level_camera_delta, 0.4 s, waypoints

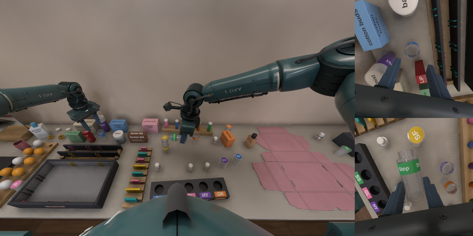R 24 398 329, -15 99 2, 8 0 100, 34. L -441 442 441, -1 100 -1, -44 -1 -90, 48. Base. Head 0 41. Camera 1404, 0 66 75, 100 0 0

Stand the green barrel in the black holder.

R493475499502489545496 L501362500 B500500500
